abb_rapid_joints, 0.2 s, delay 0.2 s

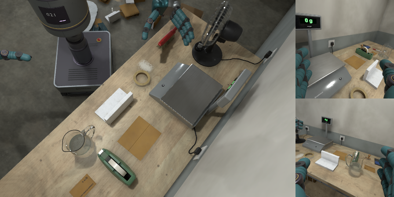R joints 33 41 12 114 77 57 -78, 703 -73 366, 41 90 -15, 91 -38 16, 202, tips 0 -119 232, 37 116 235, 0 116 235, -37 116 235. L joints 74 30 -5 126 99 78 -78, 481 646 318, 99 -3 -17, -1 -99 13, 202, tips 0 120 232, 37 -117 234, 0 -117 234, -37 -117 234. Torso joints 245. Camera 1146 441 1166, -36 8 -93, 8 100 6
T_ROB_R: MoveAbsJ [32.5,40.9,12.4,114.3,77.0,57.0,-78.3], vmax, fine, tool0;
T_ROB_R: g_MoveTo 201.7;
T_ROB_R: Set_thumb [0.0,-119.0,232.1];
T_ROB_R: Set_index [36.8,116.3,234.7];
T_ROB_R: Set_middle [0.0,116.3,234.7];
T_ROB_R: Set_ring [-36.8,116.3,234.7];
T_ROB_L: MoveAbsJ [73.8,30.0,-4.5,125.7,99.5,77.7,-78.1], vmax, fine, tool0;
T_ROB_L: g_MoveTo 201.7;
T_ROB_L: Set_thumb [0.0,119.6,231.8];
T_ROB_L: Set_index [36.8,-116.9,234.5];
T_ROB_L: Set_middle [0.0,-116.9,234.5];
T_ROB_L: Set_ring [-36.8,-116.9,234.5];
Set_torso [244.6];

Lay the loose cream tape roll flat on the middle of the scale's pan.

T_ROB_R: MoveAbsJ [32.5,40.8,12.4,114.3,77.0,56.9,-78.2], vmax, fine, tool0;
T_ROB_L: MoveAbsJ [72.7,29.9,-4.6,127.3,101.3,75.4,-80.5], vmax, fine, tool0;
T_ROB_L: g_MoveTo 187.9;
T_ROB_L: Set_thumb [0.0,107.3,231.8];
T_ROB_L: Set_index [36.9,-104.6,234.5];
T_ROB_L: Set_middle [0.0,-104.6,234.5];
T_ROB_L: Set_ring [-36.9,-104.6,234.5];
